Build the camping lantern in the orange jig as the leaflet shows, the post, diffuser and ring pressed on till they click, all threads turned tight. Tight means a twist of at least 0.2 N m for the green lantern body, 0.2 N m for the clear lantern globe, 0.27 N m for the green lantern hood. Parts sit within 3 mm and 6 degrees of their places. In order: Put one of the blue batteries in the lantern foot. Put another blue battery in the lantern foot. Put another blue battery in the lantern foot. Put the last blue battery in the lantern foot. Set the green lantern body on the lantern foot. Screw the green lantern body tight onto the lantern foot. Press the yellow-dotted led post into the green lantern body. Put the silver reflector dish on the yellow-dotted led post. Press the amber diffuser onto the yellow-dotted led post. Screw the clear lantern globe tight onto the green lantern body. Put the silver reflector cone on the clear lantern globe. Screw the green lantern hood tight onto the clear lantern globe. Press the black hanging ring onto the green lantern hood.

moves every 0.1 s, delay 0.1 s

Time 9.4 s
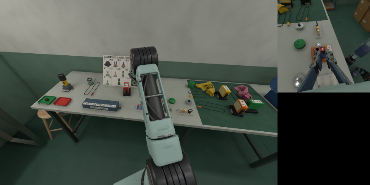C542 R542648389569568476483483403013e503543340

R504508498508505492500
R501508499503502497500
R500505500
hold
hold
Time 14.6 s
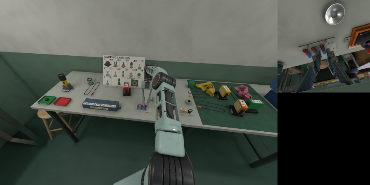C542 R515662396491580440599500486021e532580355

R500509500
R500506500500500500479
R500503500
hold
hold
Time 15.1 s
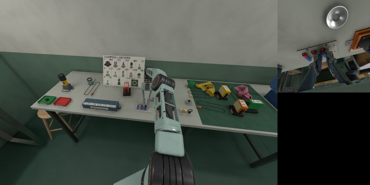C542 R515666396491580440599500486014e531583355

hold
hold
R500499500
R500496500
R501492500e504496499
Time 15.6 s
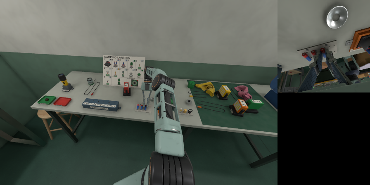C542 R515666396491580440599500486013e531582355

R503484500502497503500e511486497
R508478499504494509500
R517475499507487518500
R525476498511481527500
R531479497515477532500
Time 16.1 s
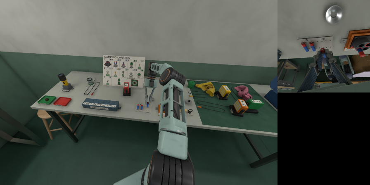C542 R521655396484582446598520502013e540573352

R533480497518475534500
R533481497520474533500
R534481497523473532500
R534483497525473530500e549506469
R534486497527474529500e546514470
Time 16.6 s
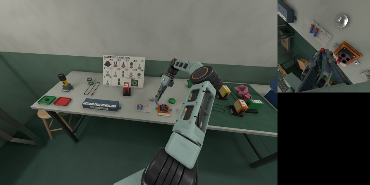C542 R538645394455581463557558558013e568563337

R536491496529475528500
R536497496530476527500
R533504497532477525500
R527511498532480522500
R516518498526485517500
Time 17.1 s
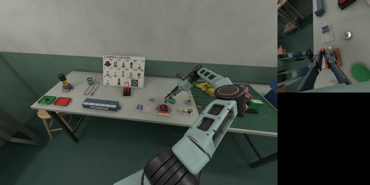C542 R557643392429568481497525597013e589575322

R508522499518489512500
R502518500509494506500
R500511500503498501500
R500505500
hold
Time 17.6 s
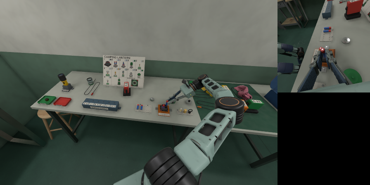C542 R560651392421560486482500598013e594588319

hold
R500500500
hold
R499501502
R498502503
R498503502
R499503500
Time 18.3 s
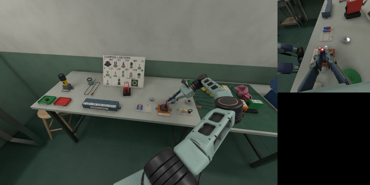C542 R560651393422561486482500598013e594589320

R500503500
R500503500
R500504500
R500505500
hold
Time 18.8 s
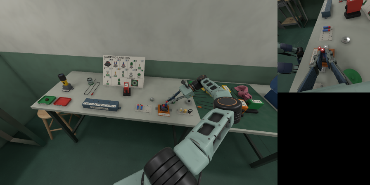C542 R560652393421560486482500598013e593589321

hold
R500503500
R499500500
R499498500
R498496500
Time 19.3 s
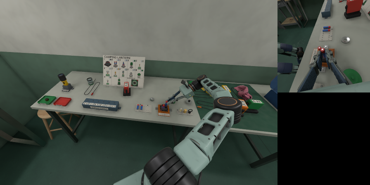C542 R559652393422561486482500598013e593589320

hold
R500500500
hold
R500502500
R500503500
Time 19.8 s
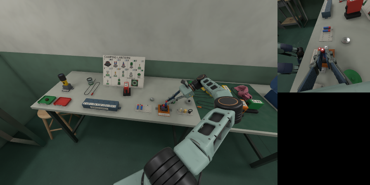C542 R559652393422561486482500598013e594588320

R500504500
R500504500
R500504500
hold
hold
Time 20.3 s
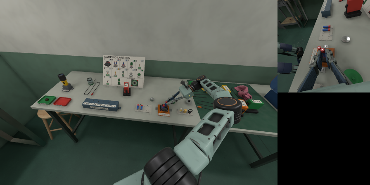C542 R559654393422561486482500598013e593589320

hold
R500504500
R500507500
R500509500
R500507500500500500510
R500505500500500500508
